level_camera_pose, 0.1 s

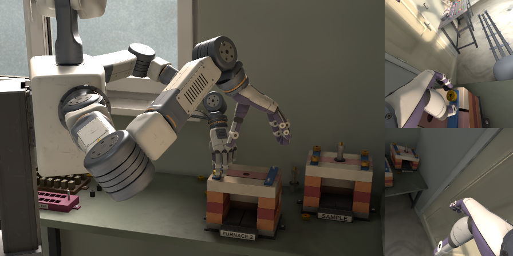R 143 404 1204, 0 100 0, 96 0 27, 96, tips 15 -12 123, 21 106 124, 4 106 125, -13 107 122, -28 104 102. L 86 690 1742, -1 100 0, -22 0 97, 40, tips 14 -20 124, 24 -74 126, 6 -74 126, -10 -40 66, -22 -40 59. Base. Camera 896, 0 30 95, 100 0 0
R536601551500600500596500527096t500500500i500500500m500500500r500500500l500500500 L521673686499600500478500597040t500500500i500500500m500500500r500500500l500500500 B500500500

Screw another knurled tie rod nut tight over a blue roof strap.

L521673685500600501447499585040l501501500
